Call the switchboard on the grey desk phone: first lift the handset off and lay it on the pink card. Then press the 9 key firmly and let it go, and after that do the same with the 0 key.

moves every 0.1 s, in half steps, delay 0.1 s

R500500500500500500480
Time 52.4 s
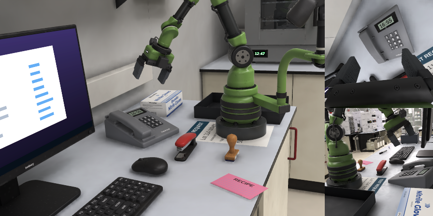C516 R484565574455588514580533550094

R497500495504498498500
R491498486508496498500
R485500474516492497500
R478506464527490496500
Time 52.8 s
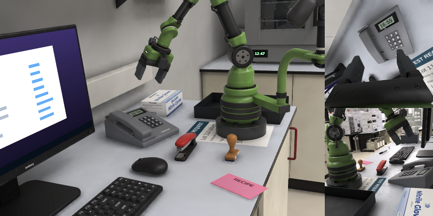C516 R483565572456588516579530553074

R473516458536488496500
R466528454541488498500
R466542454543486501500
R466556454545486505500
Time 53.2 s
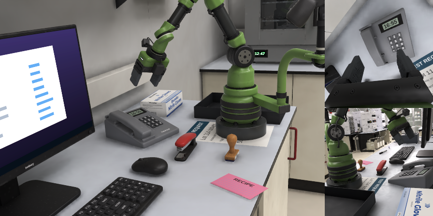C516 R478569565456585531576516563074

R466568454544484508500
R466578454540484509500
R471578459534484510500
R477570467528484511500
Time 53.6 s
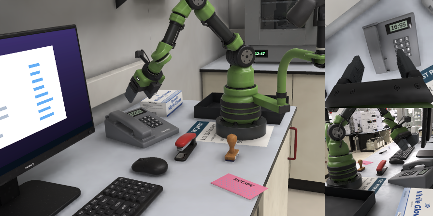C516 R473580559450574546570504571074

R484552477520488508500
hold
hold
hold
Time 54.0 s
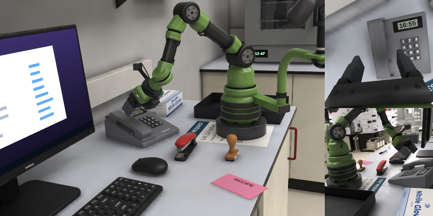C516 R471586556445568549567500575074

hold
R498502501
R494514505
R486526513
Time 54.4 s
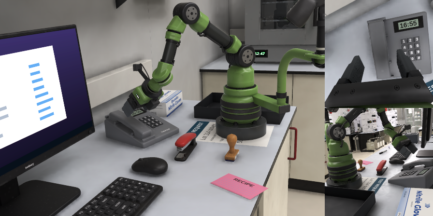C516 R471587556445568549567500575074

R479542521
R475552526
R474552524500498500500
R477548522500498500488
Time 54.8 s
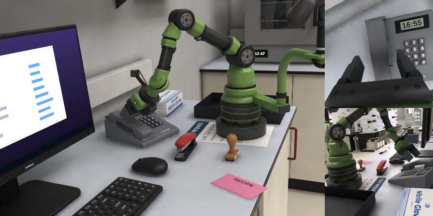C516 R467594559445568549567500575074

R482540518
R485532514
R489520510
hold
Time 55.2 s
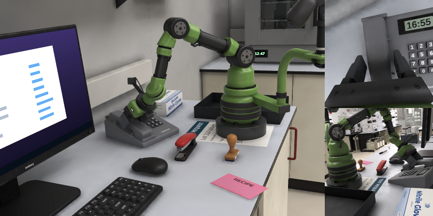C516 R465600562445568548566500575062

R498504501
R500502500500500500460
R500500500500500500460
R500500500500500500460
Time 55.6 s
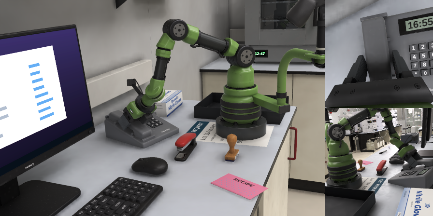C516 R464600562445568548566500575040

R500500500500500500460
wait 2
R503482496
R507462492
R511436490
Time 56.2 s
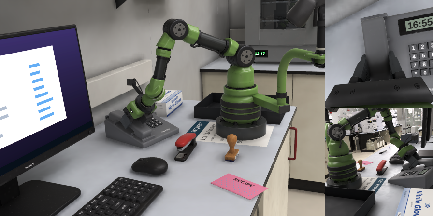C516 R465598562445568548566500575040

R513418489
R512414492
R508424494
R505448496
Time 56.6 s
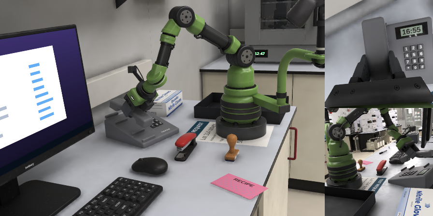C516 R466586560445568548566500575040

hold
hold
hold
hold
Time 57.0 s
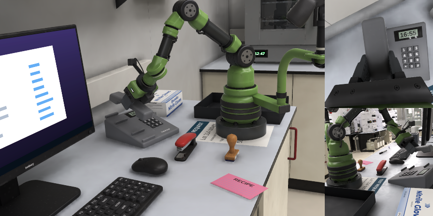C516 R467582560445568548566500575040

R502496481499492498500
R505494460498484496500
R511490430499472494500
R515486408498462492500
R521486392497454490500
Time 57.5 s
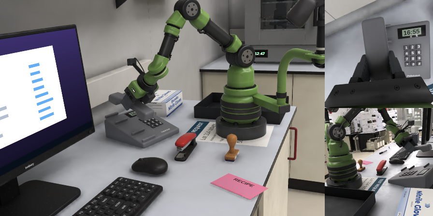C516 R468581553442569543559499581040

R524486386499450489500
R529488386498448487500
R532490389498448487500
R536492391498448487500
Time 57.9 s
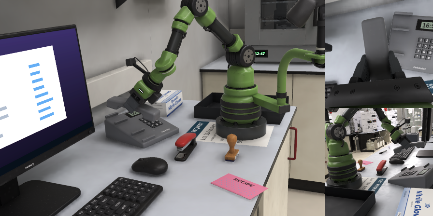C516 R472579536437573526535497594040

R540492396499448489500
R542494399501448488500
R547496404501448488500
R548498407502448490500
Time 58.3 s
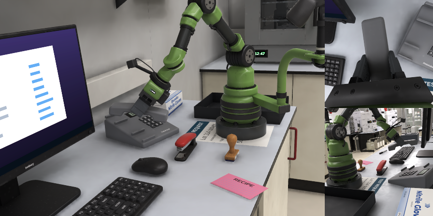C516 R478578519437577509508495600040

R552500410502446490500
R555502416502448490500
R556504419502448490500
R561506424502448490500
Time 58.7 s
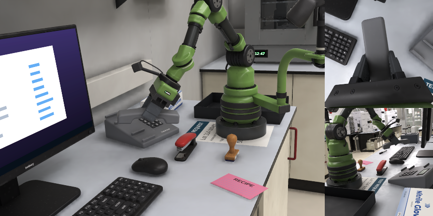C516 R486579505441581492479494598040

R562508427502446490500
R564508431503446492500
R566510434503448492500
R569512440503448492500
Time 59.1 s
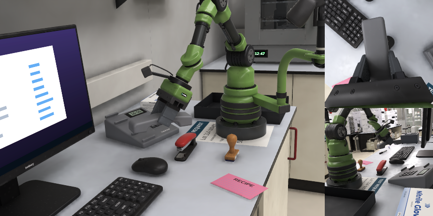C516 R496580494450583477452494587040

R570512443503448492500
R572514447503448492500
R573514449504448494500
R577516452502446495500
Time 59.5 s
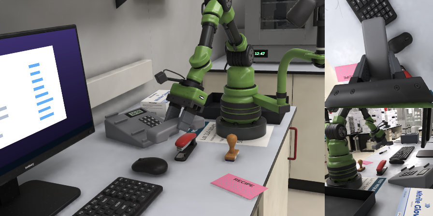C516 R507582485461586466429496570040

R577516453500446496500
R580518459500446496500
R581520461500448496500
R581520465500448496500
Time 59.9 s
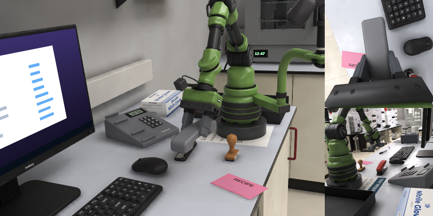C516 R519584478474587458412497547040

R582522467498448496500
R583524469496448497500
R583532469496448495500
R572554469496454495500
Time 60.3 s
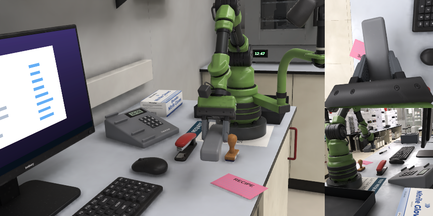C516 R532588472489587452402499520040

R558572469495462498500
R537578475496476500500
R518568482
R506546490
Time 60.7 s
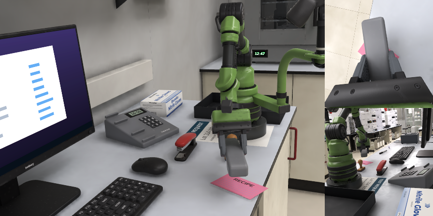C516 R541599468500586449400500500040

hold
hold
hold
hold
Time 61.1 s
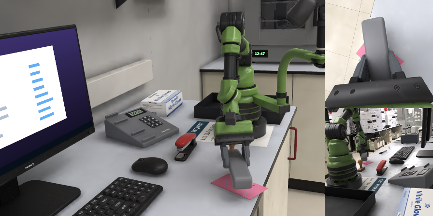C516 R542603467501586448400500499040

hold
R498512501
R500526500
R500538500
R500544500
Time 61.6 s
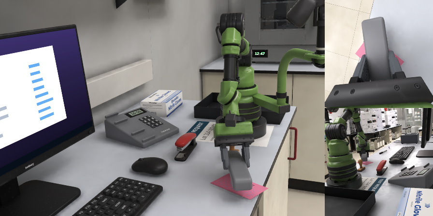C516 R541605467501586449400500499040

R500538500
R500530500
R500518500
hold
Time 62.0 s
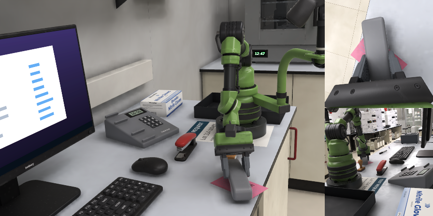C516 R542611467500586449400500499040

hold
hold
R500504500500500500526
hold
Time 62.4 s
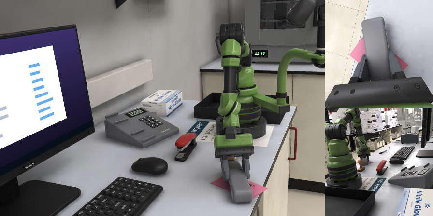C516 R542612467500586448400500499045

R500502500
hold
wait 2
R499478503
R500452504
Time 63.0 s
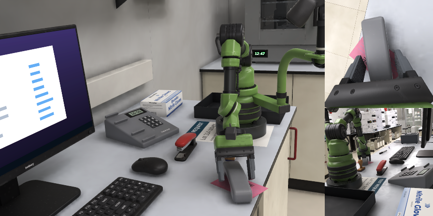C516 R542612467500586448400500499066

R497420508
R494402514502502499460
R474406537504512500460
R448426563508524498460
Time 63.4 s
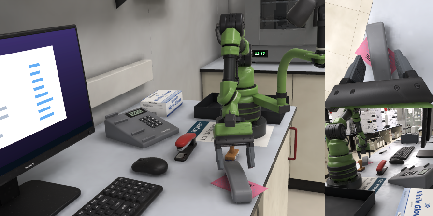C516 R541600468501586449400500500047

R423454589510536497464
R410474606511542495500
R405486620511548495500
R406490626509550496500
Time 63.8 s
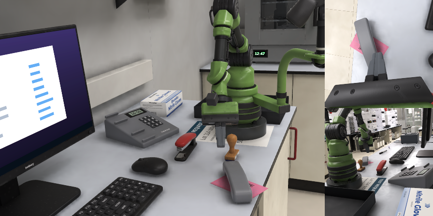C516 R530592482493588453402502518000

R410492631506552495500
R414492633505552496500
R417492636503552496500
R423492640503552496500
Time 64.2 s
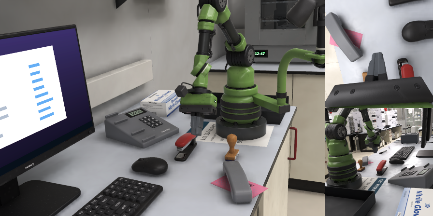C516 R515591502484590459410504544000

R427492642499552498500
R433492646497552499500
R439492648496552500500
R444490650495552503500
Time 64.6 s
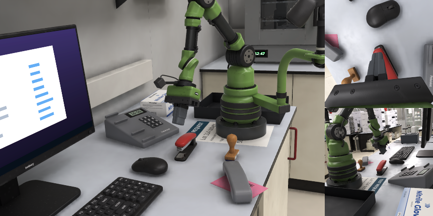C516 R504589524475590464426506567000

R451490651493552504500
R456490653490552507500
R462490654489552510500
R467490656490552512500
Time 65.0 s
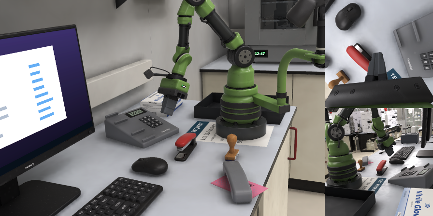C516 R496588547464588468447509584000

R473498654490548512500
R475508646490542512500
R476524621494532510500
R479536590
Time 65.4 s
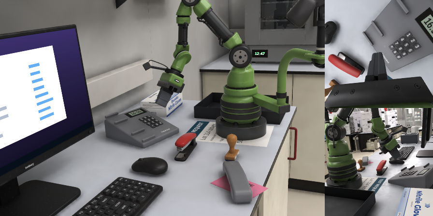C516 R492587570451583473469512594000

R487532555
R492520529501504502500
hold
hold
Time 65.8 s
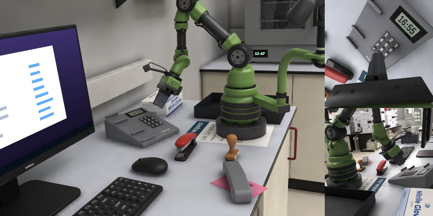C516 R490592579448582475474512596000

hold
hold
R492514497
R484528494
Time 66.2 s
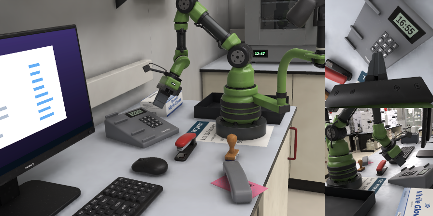C516 R489592579448582476474512596000

R476544492
R473550491
R478548495
R485542501
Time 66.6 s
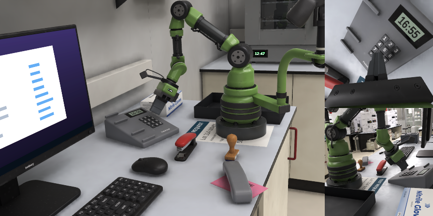C516 R486599578448582476474512596000

R490534503
R495528504
R497518504
hold
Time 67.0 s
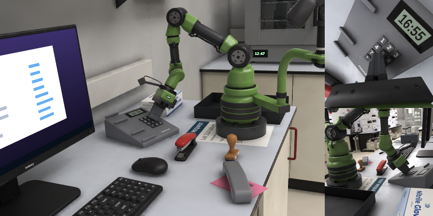C516 R484603578448582476474512596000

hold
R498508501
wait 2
R501494497
R504482494
R506476477
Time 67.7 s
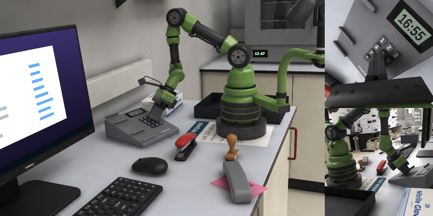C516 R484603578448582476474512596000

R509480460
R508494456
R504506462
R500518478
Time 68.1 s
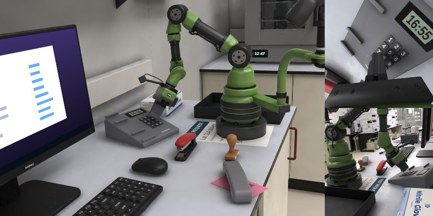C516 R486601573448582476474512596000

R497524490
R496526500
R496524502
R497518504
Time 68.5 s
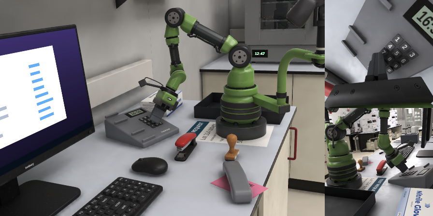C516 R485604571448582476474512596000

hold
hold
hold
hold
hold
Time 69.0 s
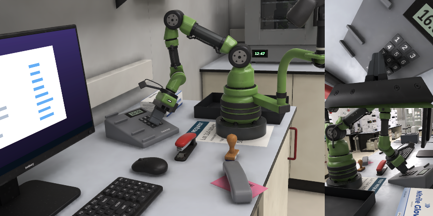C516 R485605571448582476474512596000

R503488496
R508466494499502498540
R514432491497502499540
R519406493495502498540
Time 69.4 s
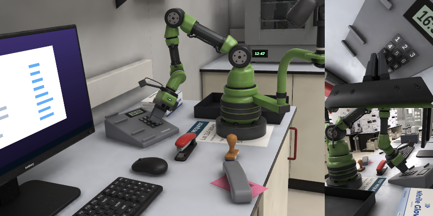C516 R486601571448582476475512596025

R521392501496500500540
R521390507497500499540
R517406512503500501530
R514428511505500502500
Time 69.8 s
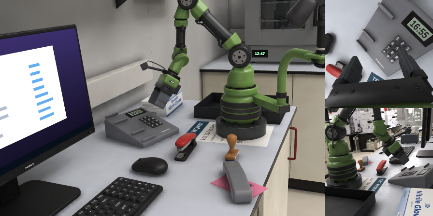C516 R489584571448582474475514596094

R509456509
hold
hold
hold
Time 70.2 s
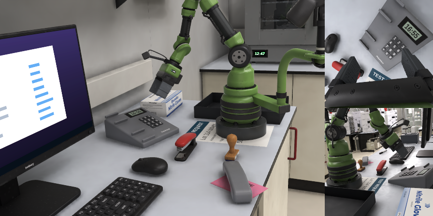C516 R490579572448582476475512596094

hold
hold
hold
hold
